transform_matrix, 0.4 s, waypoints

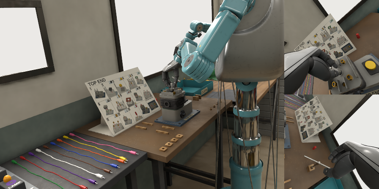R 389 -270 274, 0 0 -100, 94 34 0, 29, tips 15 25 124, 21 69 125, 4 69 126. L 358 111 195, 0 0 -100, -100 6 0, 6, tips 15 -34 125, 24 -54 126, 6 -54 125. Base. Camera -13 1304 498, 40 -88 -26, -92 -39 -10
right matrix: -0.341 0.940 0.001 0.389 0.940 0.341 0.000 -0.270 0.000 0.001 -1.000 0.274; gripper: 0.029; thumb: 0.015 0.025 0.124; index: 0.021 0.069 0.125; middle: 0.004 0.069 0.126
left matrix: -0.061 -0.998 -0.001 0.358 -0.998 0.061 0.002 0.111 -0.001 0.001 -1.000 0.195; gripper: 0.006; thumb: 0.015 -0.034 0.125; index: 0.024 -0.054 0.126; middle: 0.006 -0.054 0.125
base: 0.000 0.000 0.000

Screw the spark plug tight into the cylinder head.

right matrix: -0.341 0.940 0.000 0.389 0.940 0.341 -0.001 -0.271 -0.001 0.000 -1.000 0.273; thumb: 0.015 0.024 0.124
left matrix: -0.786 -0.618 -0.004 0.357 -0.618 0.786 0.001 0.110 0.002 0.003 -1.000 0.194; gripper: 0.000; thumb: 0.017 -0.051 0.119; index: 0.022 -0.047 0.123; middle: 0.006 -0.047 0.122
